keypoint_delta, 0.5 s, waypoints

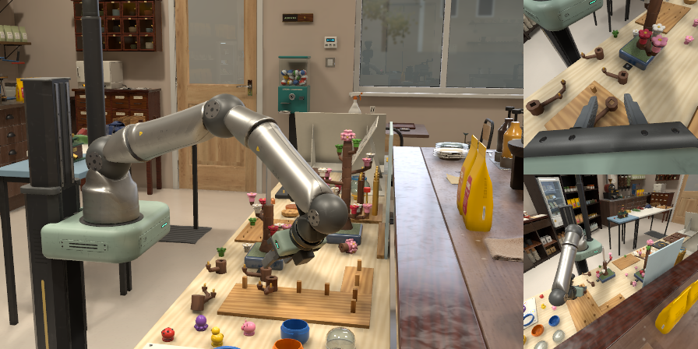R 35 440 1255, -41 64 65, 84 -1 55, 44. Camera 526, 0 19 98, 100 0 0

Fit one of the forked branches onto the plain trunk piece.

R489553518499498501499497501
